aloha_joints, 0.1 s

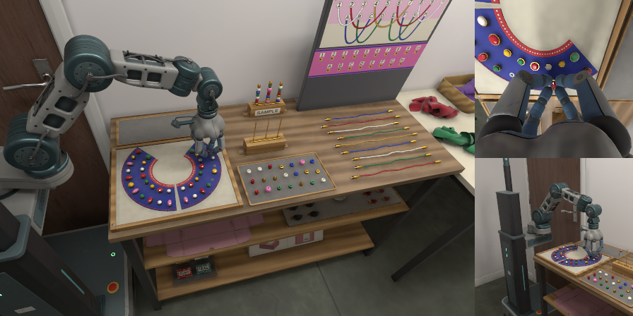R joints 104 -19 36 81 -1 63 -41, 63 -614 62, 1 0 -100, 73 -69 0, 14, tips 0 -17 157, 16 0 157, 0 16 158, -17 0 157. Torso joints 540. Base. Camera -612 -480 787, 63 -23 -74, -26 -96 7
[1.816, -0.336, 0.628, 1.418, -0.010, 1.093, -0.712, 0.09, 0.000, -0.017, 0.157, 0.016, 0.000, 0.157, 0.000, 0.016, 0.158, -0.017, 0.000, 0.157, 0.540, 0.000, 0.000, 0.000]

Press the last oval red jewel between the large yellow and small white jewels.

[1.825, -0.279, 0.675, 1.353, -0.013, 1.111, -0.676, 0.07, 0.000, -0.016, 0.157, 0.015, 0.000, 0.157, 0.000, 0.014, 0.157, -0.015, 0.000, 0.157, 0.540, 0.000, 0.000, 0.000]
